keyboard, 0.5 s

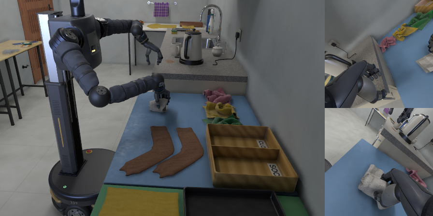R -6 633 1347, 0 100 3, 25 -3 97, 11, tips 16 37 122, 21 63 124, 4 64 125, -13 60 122, -28 61 109. L -47 464 1627, 0 100 1, -100 0 -3, 40, tips 15 -19 125, 21 -74 125, 4 -74 126, -12 -75 122, -27 -77 109. Base. Camera 670, 1 43 90, 100 -2 0

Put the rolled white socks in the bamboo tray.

R> d3 r20 w9 k15 q1 j4 x11 thumb 0 1 0 index -1 -1 0
